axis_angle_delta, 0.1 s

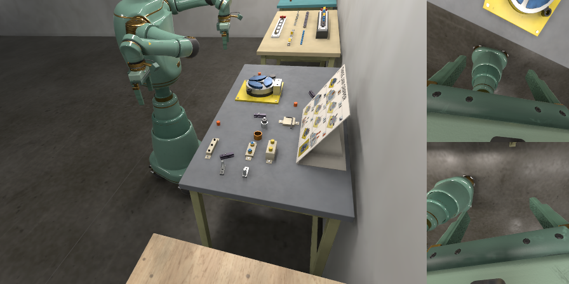R 162 -578 274, 0 0 -100, 0 -100 0, 110. L 455 -16 282, 0 0 -100, 0 -100 0, 110. Base. Camera 638 -1532 805, -17 76 -63, 99 13 -10

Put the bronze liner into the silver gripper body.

right position: 0.0 -0.1 0.0
left position: 0.0 -0.1 0.0
base: 0.6 -1.1 -0.2
